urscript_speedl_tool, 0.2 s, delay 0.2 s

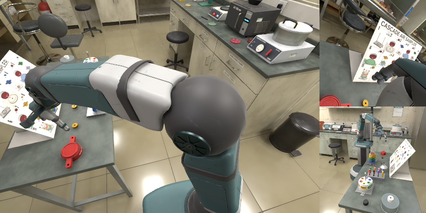R -372 420 303, -1 100 0, -90 -1 44, 96, tips 15 -9 124, 21 101 126, 4 103 125. Base. Head -10 48. Camera 1427, 0 74 67, 100 0 0

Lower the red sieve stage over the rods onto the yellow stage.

speedl(in_tool([0.022, 0.004, 0.111, 0.00, -0.01, -0.04]), a=5)
rq_move(1)
set_thumb([0.000, 0.000, 0.000])
set_index([0.000, 0.000, 0.000])
set_middle([0.000, 0.000, 0.000])
set_base([0.000, 0.000, 0.00])
set_head([0.00, 0.00])
